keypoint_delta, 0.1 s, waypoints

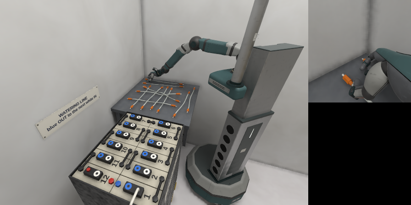R -71 605 1356, -66 74 -13, -19 0 98, 16, tips 17 25 106, 17 69 108, 6 43 74. Base. Camera 1479, 0 54 84, 100 1 0

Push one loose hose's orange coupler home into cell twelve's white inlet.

R490500501501500494499500502t500500500i500501500m500500500 B500500500
